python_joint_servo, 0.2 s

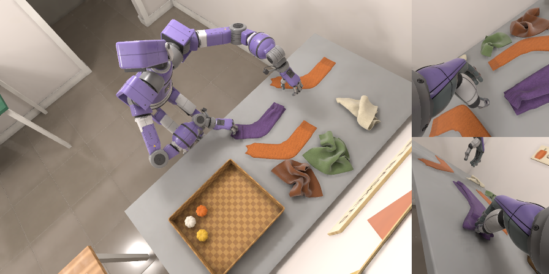R joints 72 41 -78 126 -3 -61 66, 466 -6 21, 34 17 -93, 83 41 38, 0, tips 14 40 126, 21 52 126, 5 52 126, -13 47 122. L joints 99 49 -60 81 62 -66 19, 656 278 135, 0 1 -100, -99 16 0, 47, tips 15 -16 124, 21 -78 125, 4 -78 125, -13 -78 122. Torso joints 386. Base. Camera 885 -509 1311, -37 27 -89, 84 52 -19
right.servo_j([1.260, 0.718, -1.369, 2.205, -0.044, -1.072, 1.160])
right.gripper.move(0.000)
right.move_thumb(0.014, 0.040, 0.126)
right.move_index(0.021, 0.052, 0.126)
right.move_middle(0.005, 0.052, 0.126)
right.move_ring(-0.013, 0.047, 0.122)
left.servo_j([1.719, 0.852, -1.039, 1.411, 1.083, -1.155, 0.329])
left.gripper.move(0.047)
left.move_thumb(0.015, -0.016, 0.124)
left.move_index(0.021, -0.078, 0.125)
left.move_middle(0.004, -0.078, 0.125)
left.move_ring(-0.013, -0.078, 0.122)
torso.move(0.386)
base.move(0.000, 0.000, 0.000)

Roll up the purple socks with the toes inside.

right.servo_j([1.376, 0.679, -1.380, 2.181, 0.187, -1.162, 1.095])
right.move_thumb(0.018, 0.073, 0.111)
right.move_index(0.019, 0.032, 0.118)
right.move_middle(0.005, 0.042, 0.121)
right.move_ring(-0.013, 0.046, 0.122)
left.servo_j([1.718, 0.851, -1.039, 1.408, 1.083, -1.154, 0.327])
left.move_ring(-0.012, -0.079, 0.122)
